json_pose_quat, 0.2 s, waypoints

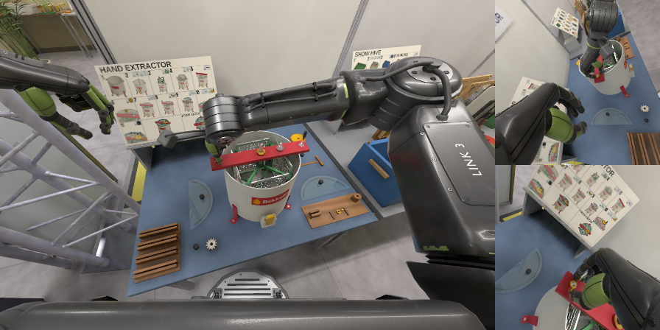R 435 95 1032, 0 0 -100, 93 36 0, 9, tips 12 29 124, 16 63 126, 6 44 73, -10 41 65, -22 39 59. L 359 300 1193, 0 0 -100, -64 77 0, 15, tips 15 -32 124, 23 -62 125, 6 -62 125, -10 -40 66, -22 -39 60. Base. Camera 100 4 1396, 64 -1 -77, 0 -100 0
{"right": {"position": [0.435, 0.095, 1.032], "rotation": [0.002, 0.567, 0.824, 0.000], "gripper": 0.009, "thumb": [0.012, 0.029, 0.124], "index": [0.016, 0.063, 0.126], "middle": [0.006, 0.044, 0.073], "ring": [-0.010, 0.041, 0.065], "little": [-0.022, 0.039, 0.059]}, "left": {"position": [0.359, 0.300, 1.193], "rotation": [0.002, 0.341, -0.940, -0.002], "gripper": 0.015, "thumb": [0.015, -0.032, 0.124], "index": [0.023, -0.062, 0.125], "middle": [0.006, -0.062, 0.125], "ring": [-0.010, -0.040, 0.066], "little": [-0.022, -0.039, 0.060]}, "base": [0.000, 0.000, 0.000]}

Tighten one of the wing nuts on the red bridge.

{"right": {"position": [0.436, 0.093, 1.041], "rotation": [0.005, 0.523, 0.852, 0.002], "gripper": 0.012, "thumb": [0.015, 0.027, 0.125], "index": [0.015, 0.066, 0.126], "middle": [0.006, 0.044, 0.075], "ring": [-0.010, 0.040, 0.065], "little": [-0.022, 0.040, 0.059]}, "left": {"position": [0.358, 0.299, 1.194], "rotation": [0.001, 0.341, -0.940, -0.002], "middle": [0.006, -0.063, 0.125], "little": [-0.021, -0.038, 0.059]}}
